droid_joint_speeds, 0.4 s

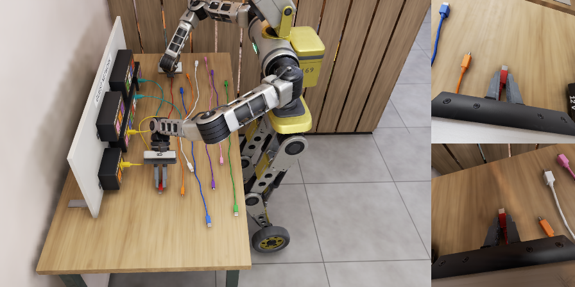R joints 85 43 -117 95 -118 100 -26, 425 -367 18, -6 -70 -71, -100 9 0, 14. L joints 84 32 -117 83 -121 95 -37, 496 324 18, 8 70 -71, 99 -11 0, 14. Torso joints 440. Base. Camera 403 1137 1039, -9 -69 -72, -99 13 0

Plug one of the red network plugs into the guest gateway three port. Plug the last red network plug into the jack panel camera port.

[0.17, 0.06, 0.06, 0.16, 0.07, 0.16, -0.05, 1.00, 0.17, 0.06, 0.05, 0.20, 0.06, 0.15, -0.04, 1.00, 0.000, 0.000, 0.000, 0.000]
